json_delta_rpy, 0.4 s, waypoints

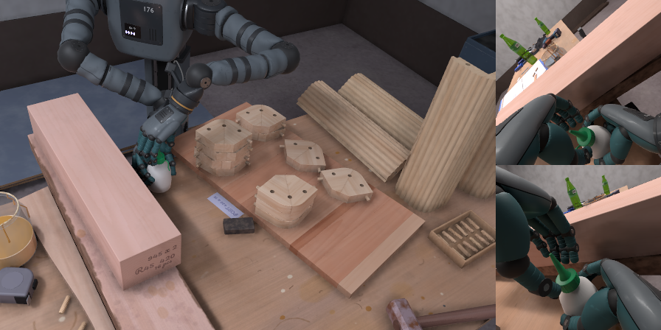R 464 177 48, 59 63 -50, 73 -68 0, 47, tips 20 14 124, 25 74 125, 8 79 125, -10 44 56, -22 42 51. L 457 170 120, 0 0 -100, -74 67 0, 40, tips 15 -20 124, 21 -74 125, 4 -75 125, -12 -75 122, -28 -77 109. Camera 1313 502 921, -74 -9 -67, -21 97 10

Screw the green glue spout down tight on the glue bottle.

{"right": {"position": {"x": -2.5, "y": 0.3, "z": -7.5}, "rotation": {"roll": -0.2, "pitch": 0.8, "yaw": 0.3}, "grip": 0.34, "thumb": {"thumb_x": -7.6, "thumb_y": 31.8, "thumb_z": -8.0}, "index": {"index_x": -2.6, "index_y": -14.4, "index_z": -3.2}, "middle": {"middle_x": -1.8, "middle_y": -15.4, "middle_z": -4.2}, "ring": {"ring_x": -0.1, "ring_y": -0.6, "ring_z": -0.8}, "little": {"little_x": 0.4, "little_y": 0.0, "little_z": 0.0}}, "left": {"position": {"x": 0.8, "y": -0.1, "z": -14.3}, "grip": 0.41, "thumb": {"thumb_x": 0.1, "thumb_y": 0.0, "thumb_z": -0.1}, "index": {"index_x": 0.0, "index_y": 0.1, "index_z": -0.1}, "middle": {"middle_x": 0.0, "middle_y": 0.1, "middle_z": 0.0}, "ring": {"ring_x": 0.0, "ring_y": 0.2, "ring_z": 0.0}, "little": {"little_x": 0.0, "little_y": -0.3, "little_z": -0.5}}}
